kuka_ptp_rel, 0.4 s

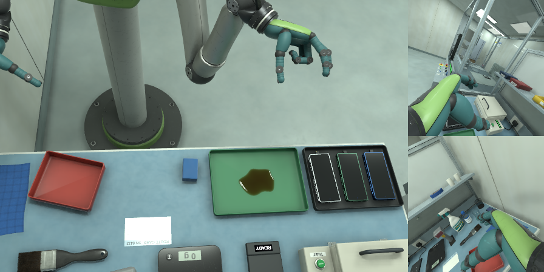R joints 38 26 -29 135 15 -90 111, 532 -88 1164, 54 71 -45, 77 -63 -7, 96, tips 15 -12 123, 21 106 124, 4 106 125, -13 107 122, -28 104 102. L joints 30 13 34 141 -19 -91 63, 415 533 1240, 89 28 -37, 22 -95 -21, 84, tips 15 4 124, 23 -93 126, 6 -97 125, -10 -40 66, -22 -39 60. Camera 908 292 1878, -44 5 -90, -10 99 10

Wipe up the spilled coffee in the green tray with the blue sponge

L: PTP_REL {A1 -10.01, A2 -0.02, A3 -11.00, A4 -0.29, A5 -6.46, A6 -4.74, A7 10.03}
L: GRIP(68.8)
L: SET_thumb({thumb_x 0.0, thumb_y -5.7, thumb_z 0.6})
L: SET_index({index_x 0.5, index_y 1.8, index_z 0.1})
L: SET_middle({middle_x 0.0, middle_y 2.9, middle_z 0.0})
